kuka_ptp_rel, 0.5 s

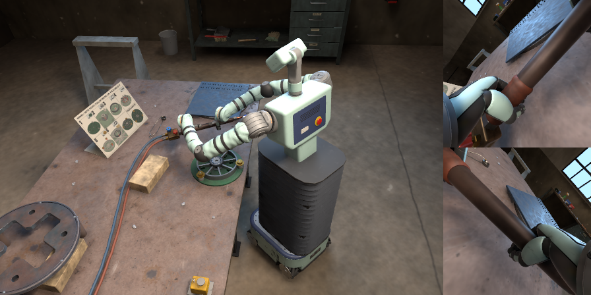R joints 86 -6 -85 54 75 -102 142, 514 134 54, 0 0 -100, 91 -42 0, 0, tips 13 38 102, 19 40 104, 4 35 100. L joints 39 48 -25 81 76 -68 14, 593 304 55, -1 0 -100, -91 42 1, 0, tips 13 -34 101, 19 -48 103, 5 -41 99. Torso joints 230. Base. Camera -826 1068 1361, 61 -43 -67, -62 -78 -7

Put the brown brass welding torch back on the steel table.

R: PTP_REL {A1 -3.55, A2 -4.43, A3 -2.35, A4 -9.05, A5 -4.92, A6 7.27, A7 -4.54}
R: SET_thumb({thumb_x 0.5, thumb_y -3.1, thumb_z 1.5})
R: SET_index({index_x 0.8, index_y 3.1, index_z 1.7})
R: SET_middle({middle_x 0.4, middle_y 1.2, middle_z 0.9})
L: PTP_REL {A1 -1.43, A2 -3.39, A3 -0.87, A4 -5.60, A5 -2.65, A6 5.90, A7 -5.77}
L: SET_thumb({thumb_x -0.5, thumb_y 3.5, thumb_z 2.6})
L: SET_index({index_x 0.5, index_y -2.8, index_z 1.7})
